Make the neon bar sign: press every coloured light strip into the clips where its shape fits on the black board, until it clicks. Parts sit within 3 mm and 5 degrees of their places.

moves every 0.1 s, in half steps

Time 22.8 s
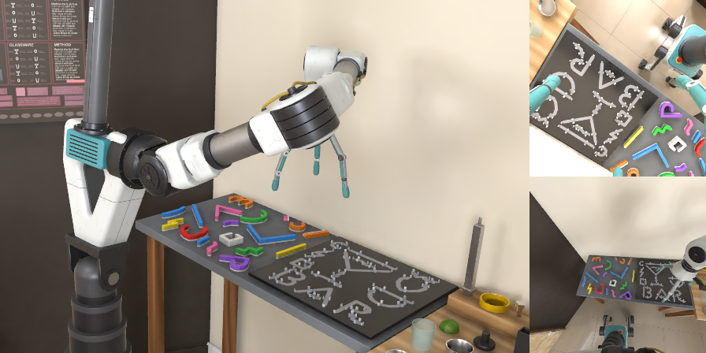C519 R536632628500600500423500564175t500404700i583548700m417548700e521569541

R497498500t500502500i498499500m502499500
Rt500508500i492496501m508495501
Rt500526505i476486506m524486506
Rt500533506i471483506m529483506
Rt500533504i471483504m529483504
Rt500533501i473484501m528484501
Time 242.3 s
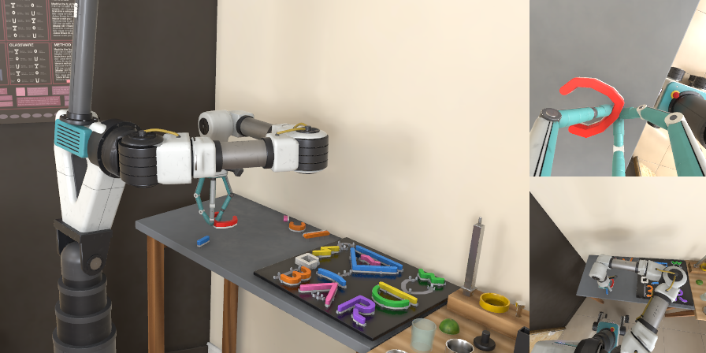C519 R475689695500600500416500446006t500486699i504505698m494505698e531611626

R653498429499522498500e519502338
R653498429499522498500t500518493i486482491m513487493e508504344
R655498427499520498500e498504351
R655496427499520498500e490504364
R654496426499520498500e484504379
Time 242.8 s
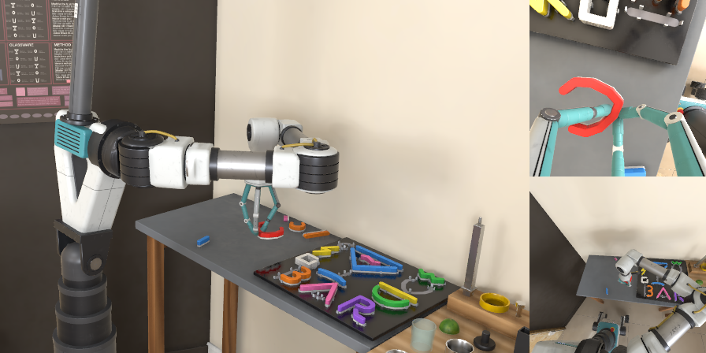C519 R508689680499600500409500459006t500485699i504504698m494504698e533612595

R654496426499522498500i487482491m512488494e480506391
R654496426499522498500e479506406
R655498427500520497500e479504424
R655498427500520497500t500520493i487482491m511488494
R655496427500520497500
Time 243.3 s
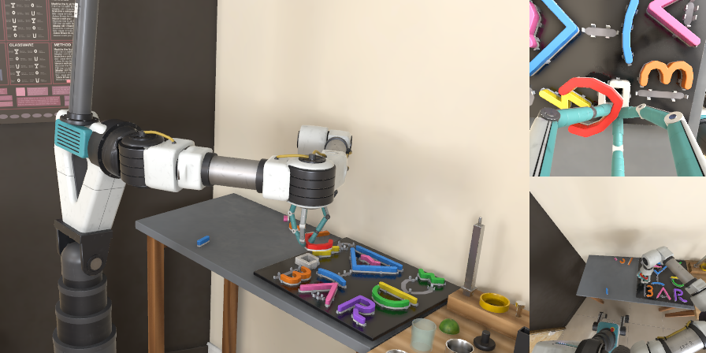C519 R540688664499600500404499473006t500485699i505503698m494503698e529612576

R654496426499522498500
R654498426499522498500i488481492m510488495
R654498426499522498500
R654498426500520497500
R653500429500520497500e507498520
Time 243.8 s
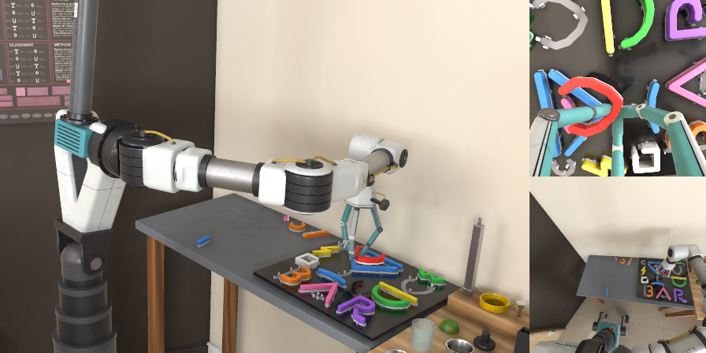C519 R573689648499600500401499488006t500485699i505503698m494503698e527613572

R649508429500520497500i489481492m509488495
R629516439499518496500
R602524450499514496500
R564524469
R533520484499504498500m508487495
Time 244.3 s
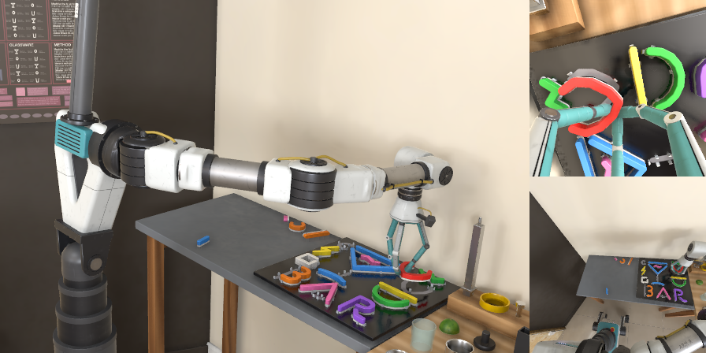C519 R599693636499600500400499500006t500484699i505503698m494503698e529614579

hold
hold
R497498500
R496498501500500497500
hold
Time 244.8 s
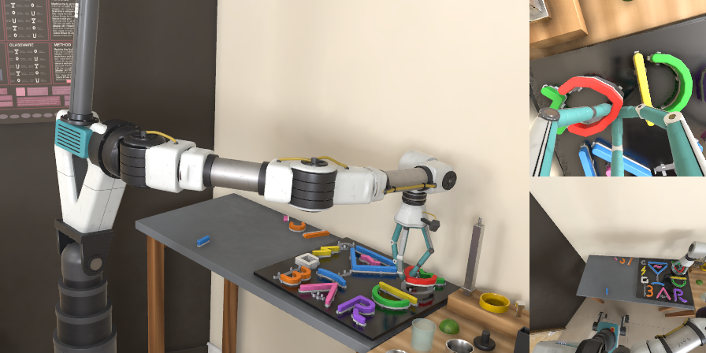C519 R600695635500600500400500500006t500484699i505503698m494503698e530615580

hold
hold
R492496496499494496500
R488500494500488493500
R488506494500488493500
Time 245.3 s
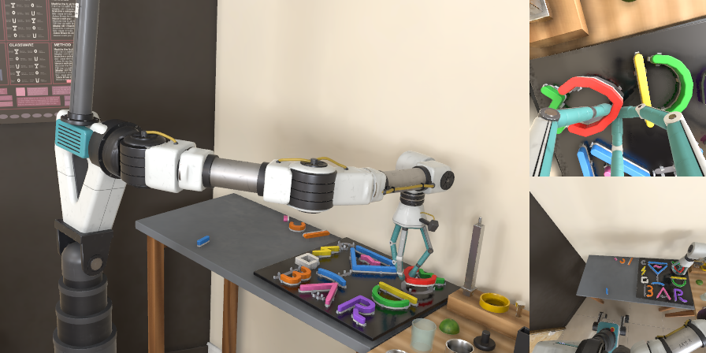C519 R600695635502600500400502498006t500484699i505503698m494503698e529615577

R492514496501492494500
R496520498
R497520500
R496516501
R496512501
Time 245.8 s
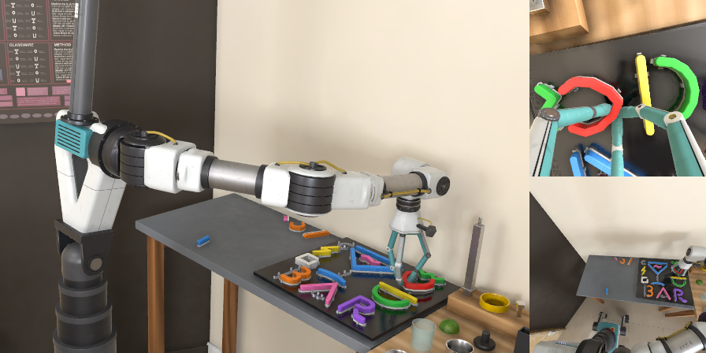C519 R600699634504600500400504494006t500484699i505503698m494503698e528616576

R498508501
R497504500
hold
hold
R497498500
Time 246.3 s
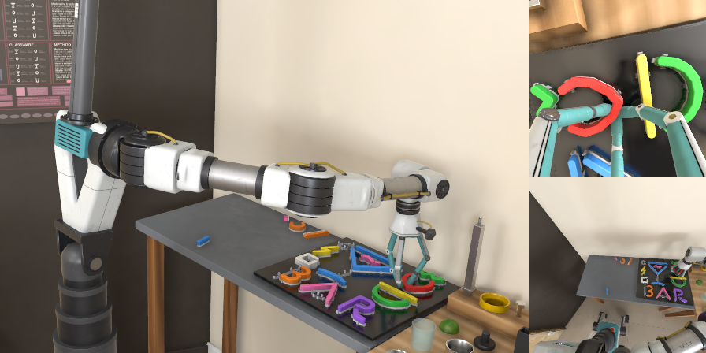C519 R600700635504600500400504494006t500484699i505503698m494503698e528617576

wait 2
Rt500516494i491489494m506491496
R496496501t500505498i497495498m502497499
R496494501t500499500i501500500m499500500
Rt500499500i501500500m499500500
R497488500t500499500i502501500m498501500
R497482500t500499500i502501500m498501500
R497474500t500495500i507504500m493504500
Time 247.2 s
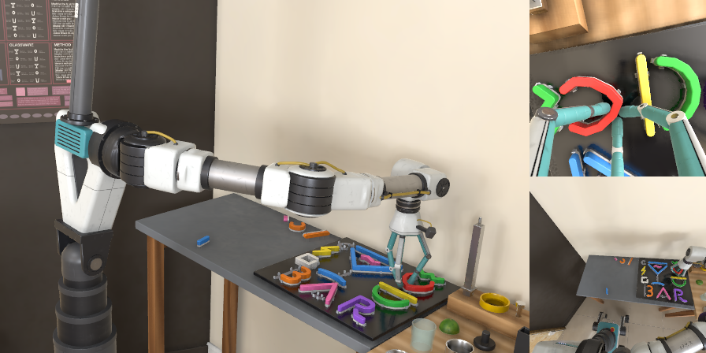C519 R600699634504600500400504494012t500481699i507505699m491504698e528616576

R498470501500498500500t500489500i515508501m487508501
R504474502500486500500t500487500i517509501m485509501
R510482503498472501500t500493500
R519490506498452501500t500499500
R525492507498438501500t500502500
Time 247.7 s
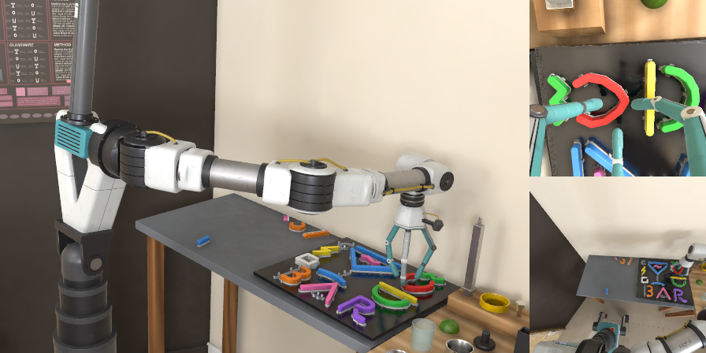C519 R602695635504600501403504476046t500469699i525514700m475514699e529615578

R530494508500428500500t500502500m499501500
R530496508500424500500
R527498507500434500500
R519498506500448500500
R511502505500468500500
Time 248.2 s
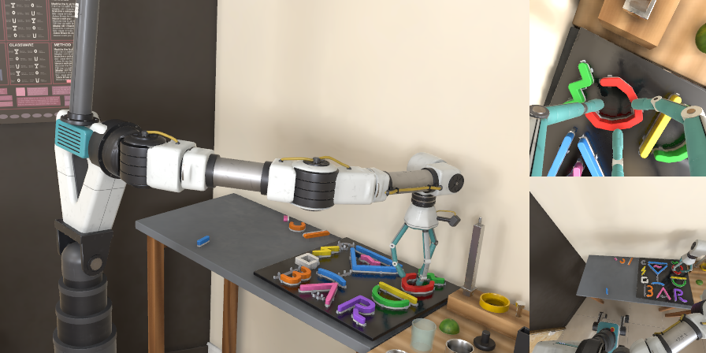C519 R608695637502600502424503435046t500471699i525514700m475515699e531616585

R503510500
R499520498
R497528500
R496534501
R497542500
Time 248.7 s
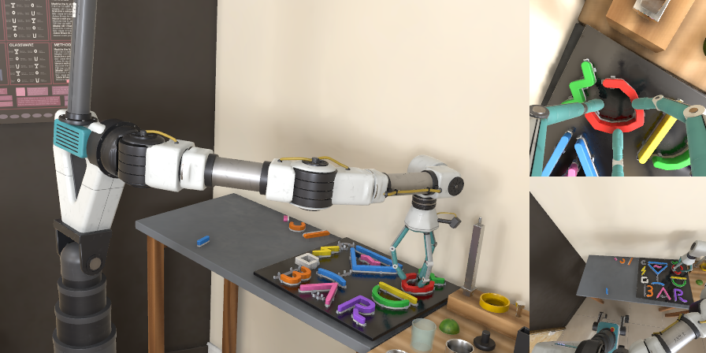C519 R608697637502600502426503432046t500471699i527514698m476514698e531617587

hold
Rm499501502
R500538497i497501503m498501503
R500538497
Ri496501504m497501504
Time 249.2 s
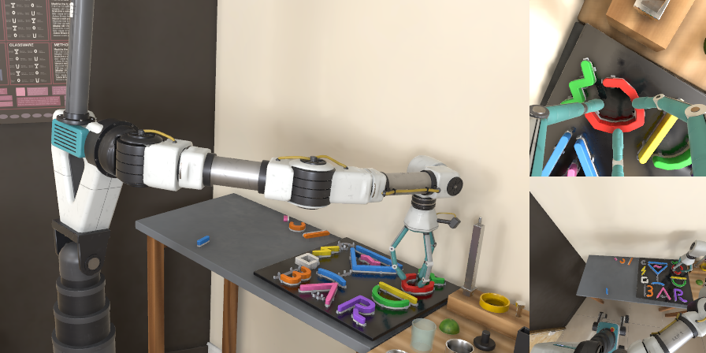C519 R608697637502600502426503432046t500471699i527514697m476514697e532618589

hold
R500534497t500504500i497501503m501500503
R500524497502500499500i497500502m502499502
R495508504
R485486516t500501500
R460472544502498499500m502499501e497480482
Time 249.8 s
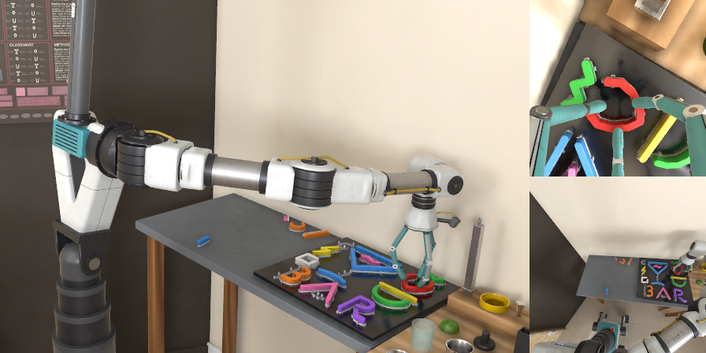C519 R608697637502600501427502432043t500475699i528514699m478514699e532618588

R427468583502496499500i495499500
R398468611500496500500t500502499m502498499
R381478626500494500500t500507498i492496497m509495497
R379490632498494501500t500501500i497499500m502499500
R380496634500494503500t500505499i492496498m506496498
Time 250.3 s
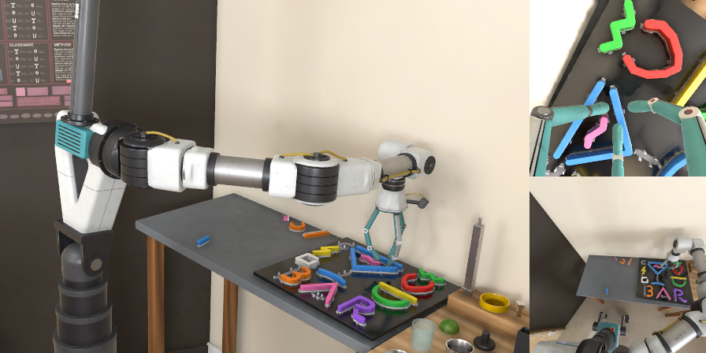C519 R590693659502600501429502430028t500479698i519511698m484510698e532614588

R380496634500494503500t500496502i503501502m495503502
R381498633500492503500i503501501
R380498631e506498580
R380498631500492503500e503496589
R380500631
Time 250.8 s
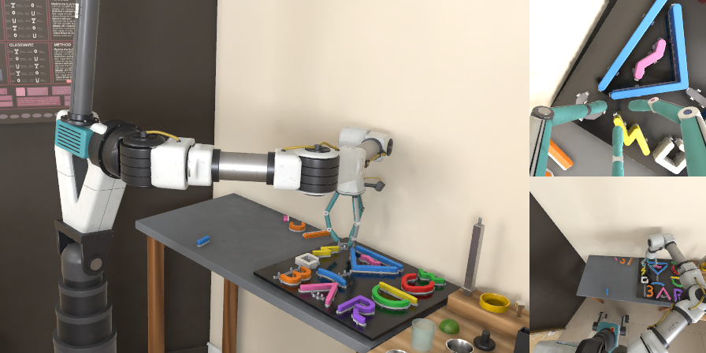C519 R566693687501600501432501426036t500476700i522512699m479512700e533614603

R383502632498492501500
R392508623
R405516608500494500500
R428520582501496502500
R455520550
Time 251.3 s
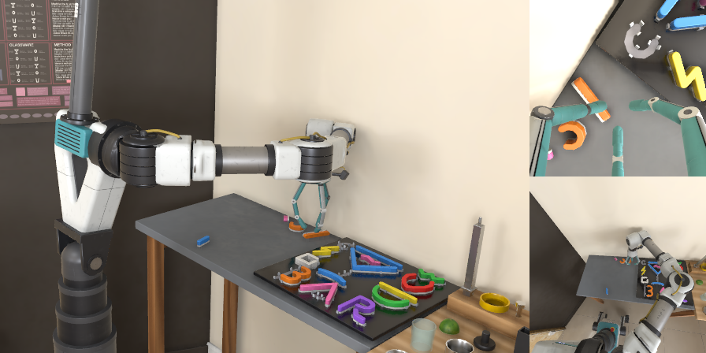C519 R545695711500600500436500423036t500476700i522512699m479512700e532615623

R479514525
R491508509
hold
hold
hold
hold
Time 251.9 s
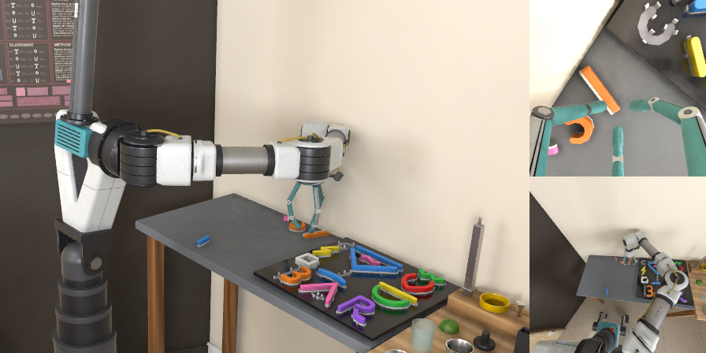C519 R543697715500600500436500423036t500476700i522512699m479512700e531616626

R499510498
R499522498499498498500
R499528496
R498522497
R494512495
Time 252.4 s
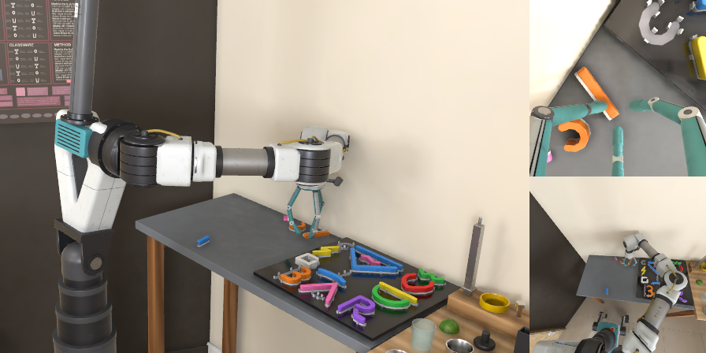C519 R543702714500600500437500423036t500476700i522512699m479512700e531618626

R487504489
R476504480
R468504469t500500499
R459502461
R456502456
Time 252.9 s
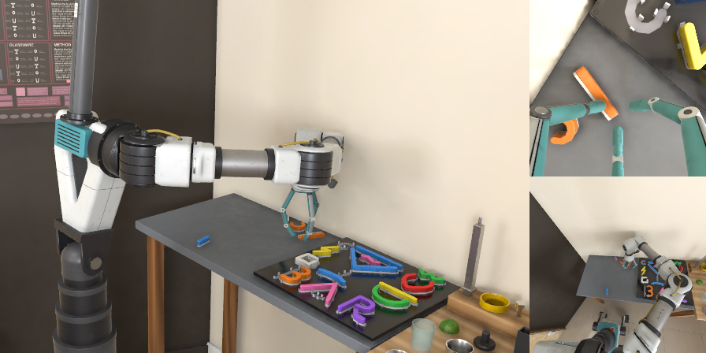C519 R538702710501600500437501423037t500474699i522512699m479512700e532618622

R454502457t500501500
R458500459
R465500466e503496470
R474500474
R484492485t500502501
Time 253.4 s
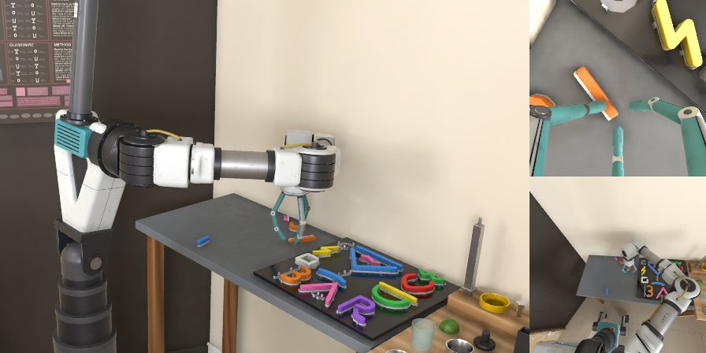C519 R531702703501600500437501423037t500474699i522512699m479512700e533617615

R491484491498498501500
R502480499498480501500
R510478503498458501500t500499500
R516484505500432500500
R521490505500414500500
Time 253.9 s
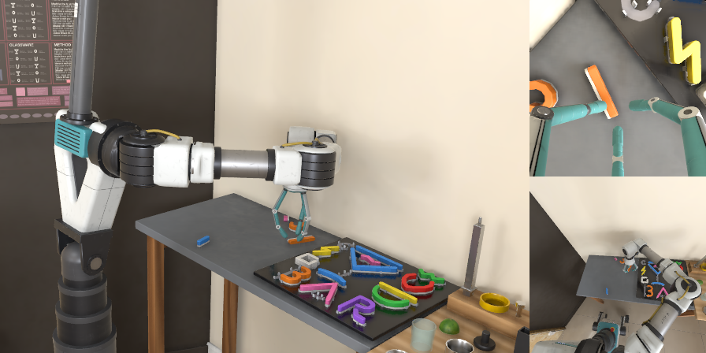C519 R533699703500600500459500409037t500475700i522512699m479512700e533616614

R524494505500404500500
R526496506500400500500
R525496507500402500500
R524496505500408500500
R518496504500426500500e500496503
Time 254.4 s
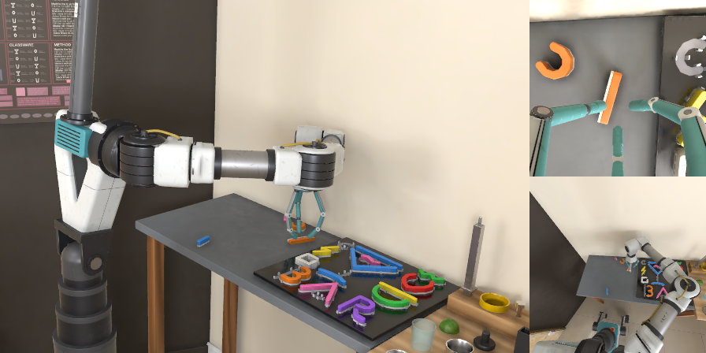C519 R538698704500600500526500403037t500475700i522512699m479512700e533616615

R514496502500446500500
R507496503500468500500
hold
hold
R497498500
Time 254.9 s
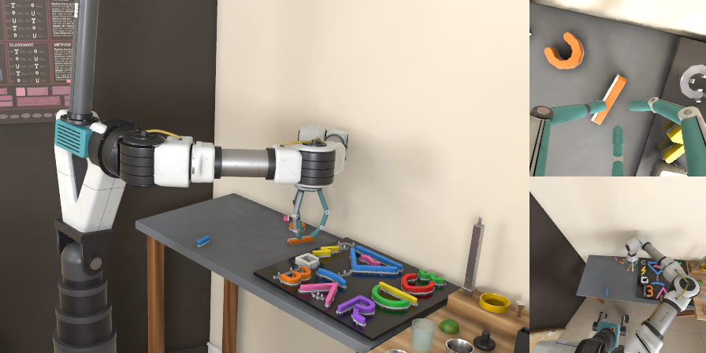C519 R540698704500600500543500410037t500475700i522512699m479512700e533616616

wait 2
R500510500
R502520499500500497500
R500524500
R498520501
R496510505
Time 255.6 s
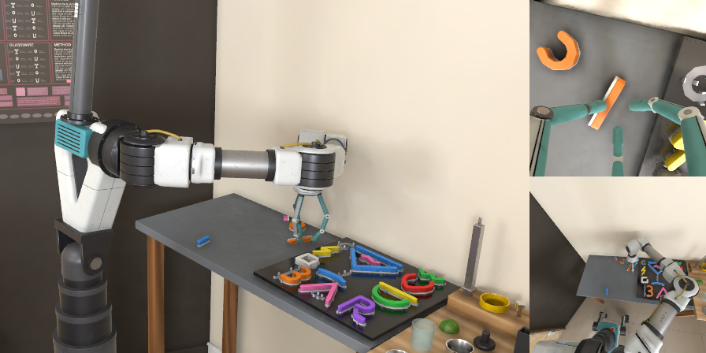C519 R540702704501600500543500410036t500476700i522512699m479512700e533617616

R494508509
R493508510
R492510513
R493510510t500498500
R493506510t500499500
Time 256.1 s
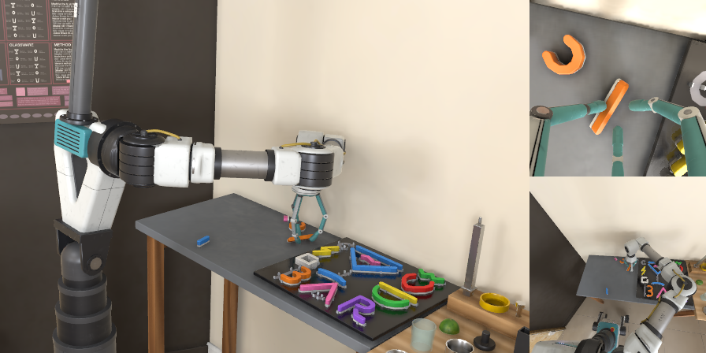C519 R539703707500600500544500410037t500474699i522512699m479512700e533618618

R493504510
R491498511
R493486510t500502500
R495472506
R495468504
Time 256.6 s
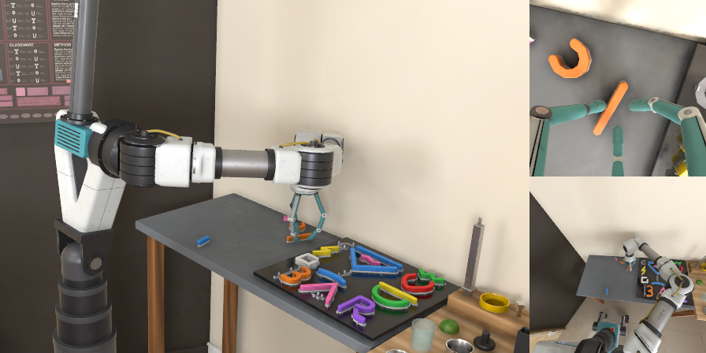C519 R538702709501600500543500410037t500475699i522512699m479512700e532617620

R495472504
R493484507
R493492510
R493498507
hold
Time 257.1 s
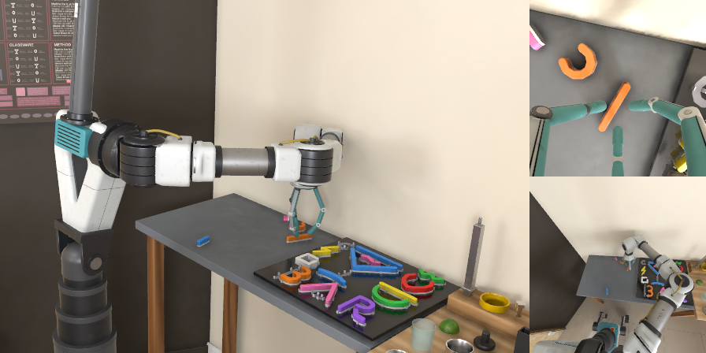C519 R538699710501600500543500410037t500475699i522512699m479512700e532616621

R496498501
hold
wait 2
R497512502501500502500t500503500i497499500m503498500
R496524505t500505500i496498500m504497500
R495528504t500505500i496498500m504497500
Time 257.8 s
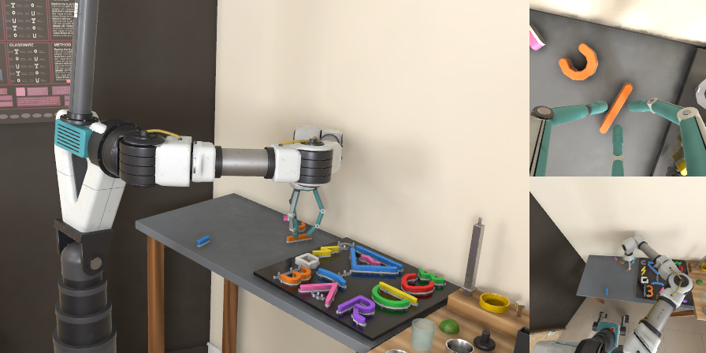C519 R537701710500600500543500410032t500478699i519511699m481511700e532617622

R495520504t500505500i496497500m505497500
R496510501t500505500i496498500m505498500
R497504500t500505500i496498500m505498500
Rt500505500i496498500m505497500
Rt500505500i496497500m504497500
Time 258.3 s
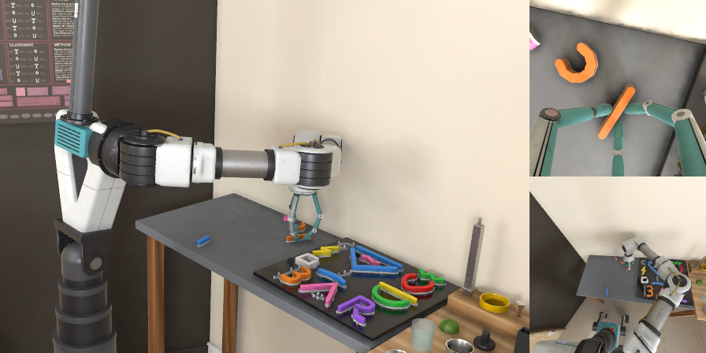C519 R537704711500600500543500410018t500485700i514508700m488508700e532619622

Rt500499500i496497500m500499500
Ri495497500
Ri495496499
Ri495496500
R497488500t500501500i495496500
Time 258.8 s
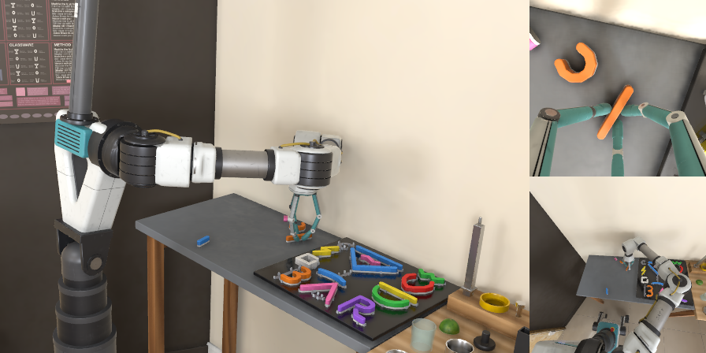C519 R537704711500600500543500410015t500483700i509506700m488507700e532619622

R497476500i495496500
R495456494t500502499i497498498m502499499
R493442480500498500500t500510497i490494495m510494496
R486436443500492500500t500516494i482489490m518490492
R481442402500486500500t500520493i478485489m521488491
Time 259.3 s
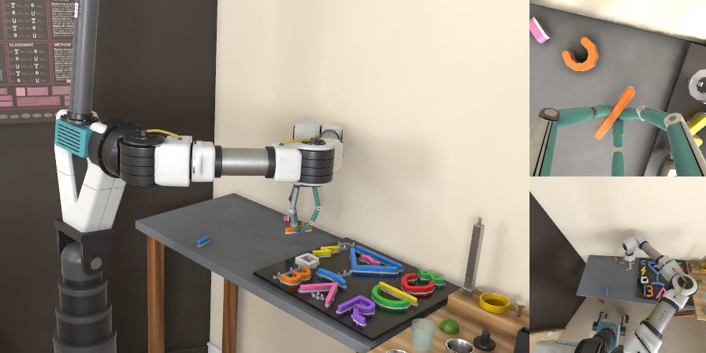C519 R536695706500600500546500411007t500485699i503505698m493505698e533615618

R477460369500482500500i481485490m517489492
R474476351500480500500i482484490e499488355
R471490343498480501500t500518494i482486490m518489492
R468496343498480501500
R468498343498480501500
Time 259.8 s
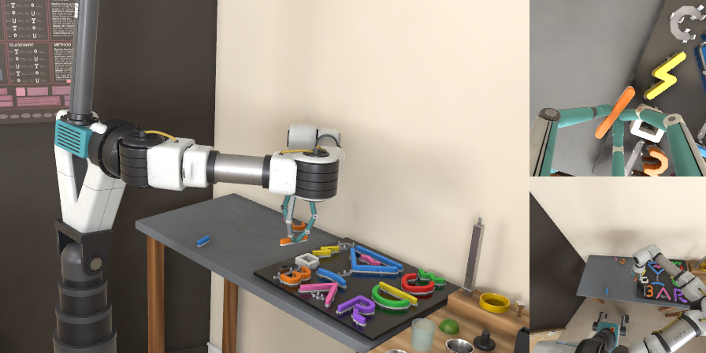C519 R531691675500600501558501418006t500485699i501505698m494504698e532613588

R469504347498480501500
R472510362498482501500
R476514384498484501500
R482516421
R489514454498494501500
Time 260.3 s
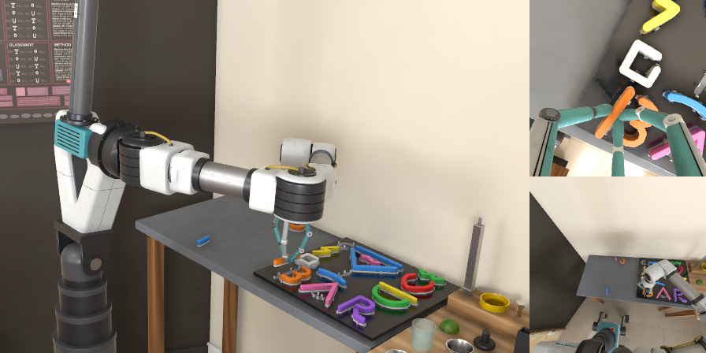C519 R526694650500600501566501425006t500485699i501505698m494504698e523615562

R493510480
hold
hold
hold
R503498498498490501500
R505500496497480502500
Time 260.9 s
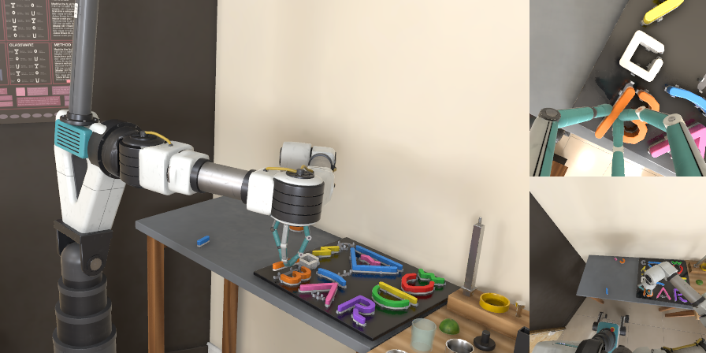C519 R526695648499600500568501427006t500485699i501505698m494504698e521615560

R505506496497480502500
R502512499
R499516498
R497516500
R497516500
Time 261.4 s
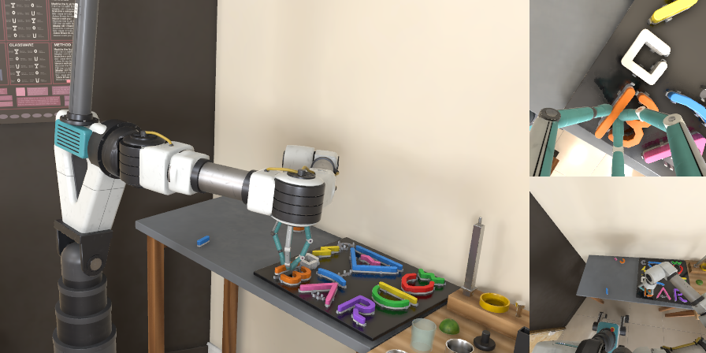C519 R527698648498600499574501433006t500485699i501505698m494504698e522616560

R498514501
R498510501
R497506500
hold
hold
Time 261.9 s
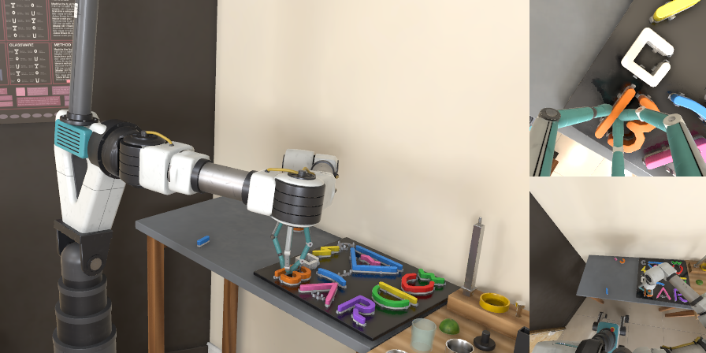C519 R527700648498600499574501433005t500485699i501505698m494504698e522616561

R497502500t500521492i478483487m522487489
R497504500t500528488i470478481m530482483
R497508500t500529488i469478480m531481482
R497512500t500529488m532481482
R499516498i469477480
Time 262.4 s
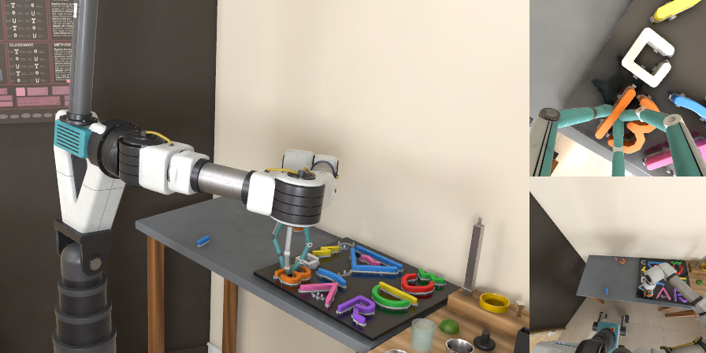C519 R527700648498600499574501433005t500486698i501505698m494505697e522616561

R499522498
R499526498
R499528498
R498528497
hold
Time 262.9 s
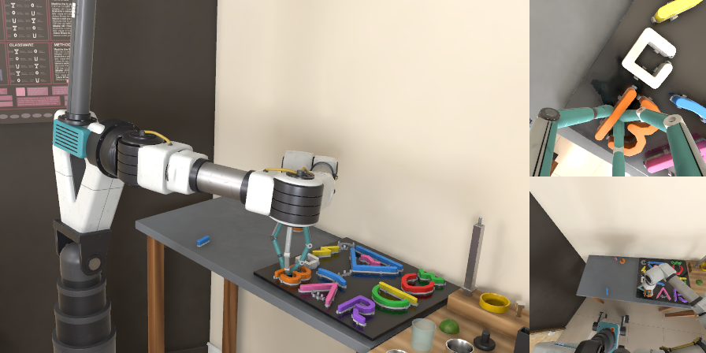C519 R527701648498600500574501433005t500487697i501506698m494505697e522617561

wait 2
R499524496
hold
R499516496t500514495i484488491m517489492
R499506496t500501500i500500501m501500500
R498498497499500498500t500499500i501501500m500501500
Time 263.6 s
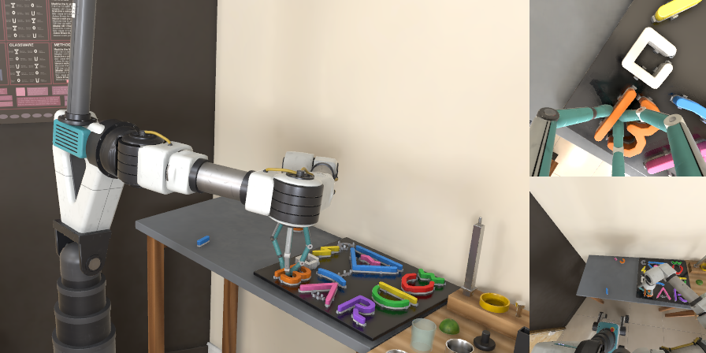C519 R527702648498600499574501433006t500486698i501506697m493505697e522617561

Rt500499500i502501501m499501500
R496492498t500499500i502501501m500501500
R497484500t500499500i503502501m499502500e499490498
R492470506t500491501i514506501m491505501
R480454520t500487501i517506501m489506501
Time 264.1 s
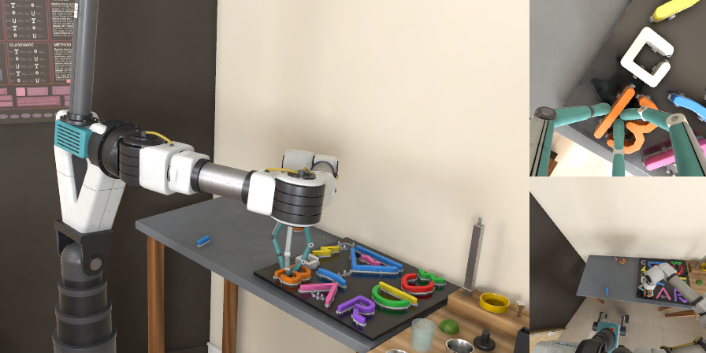C519 R527700648499600499574500433017t500480698i506509699m489508698e522616561

R456450544500496500500t500490501m490504501
R428460577500492500500t500498500i507501500
R405476604500490500500t500503500i503500500
R392488617500490500500t500504500e546492635
R386494619500490500500i501500500m499501500
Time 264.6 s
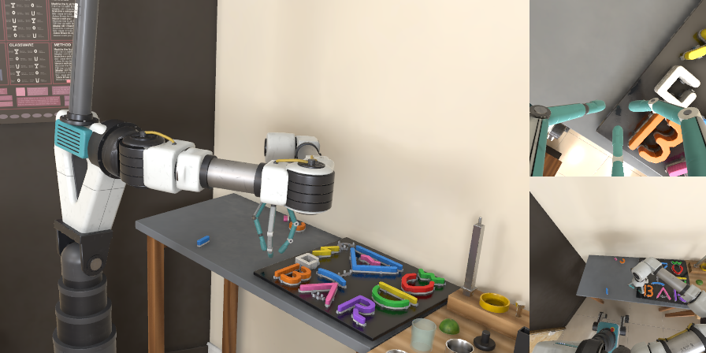C519 R513693664499600499577500436037t500474699i521513699m479512699e529614578

R382496617502488499500
R377498609502488499500
R370500599502488499500
R364504589502490499500e495502654
R357508579502490499500e486502651
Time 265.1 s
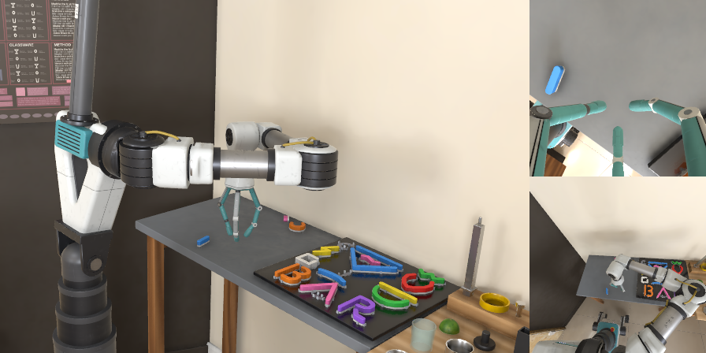C519 R488693686500600499582499443037t500475699i522513699m479513699e533613612

R365516566501490502500e478508637
R383526550501492502500
R417528533501494502500
R450524516
R476516508
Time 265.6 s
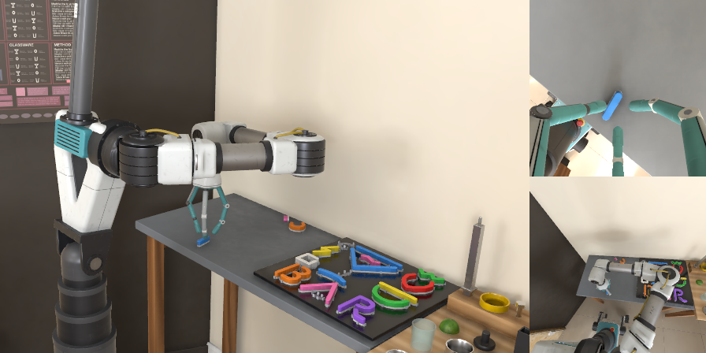C519 R467698697500600499585500447037t500475699i522513699m479513699e529616635

hold
R496502501500500500500
R497500500
hold
hold
R497512500t500504500i496497500m503498500
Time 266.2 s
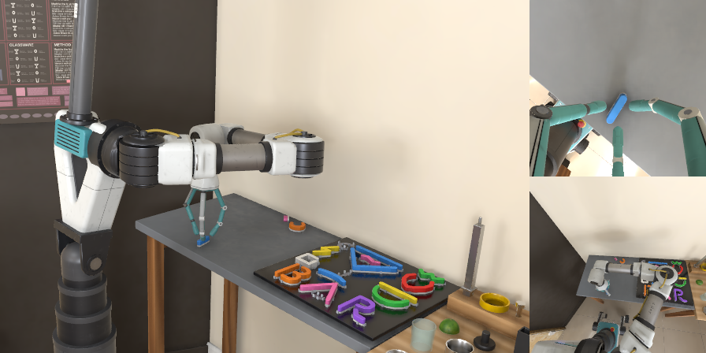C519 R466699697500600500585500447037t500475699i521513699m479513699e529617636

R499524498
R499526498t500504500i496498500m503498500
R499520498t500504500i496498500m503498500
R497510500t500504500i496498500m503498500
Rt500504500i496498500m503498500
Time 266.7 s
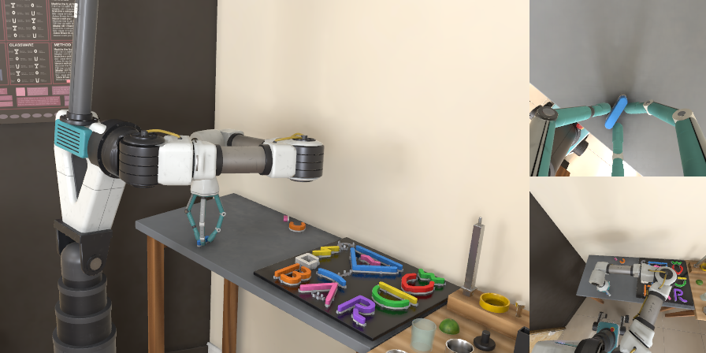C519 R466704697500600500585500447023t500482699i515508699m484509699e529619636

Rt500504500i496498500m503498500
Rt500504500i496498500m503498500
Rt500504500i496497500m503498500
Rt500499500i500499500m503498500
Rm504498500
R497498500m504497500
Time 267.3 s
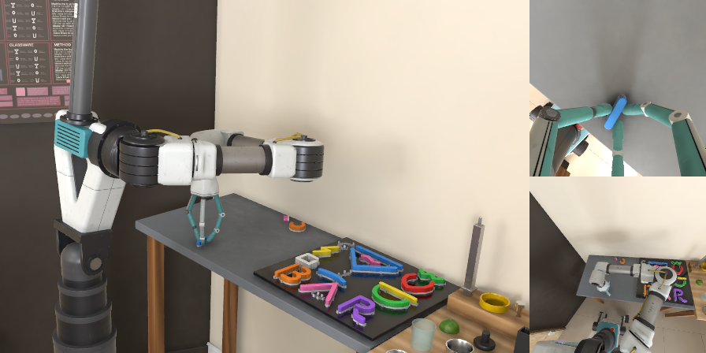C519 R466704697500600500585500447017t500484700i512507700m488507699e529619636

R497490500m504497500
R499478498m504497500
R509458499500502500500m505497500
R525442494t500507498i492495497m507495497
R564438483500506500500t500514495i483491493m514491493
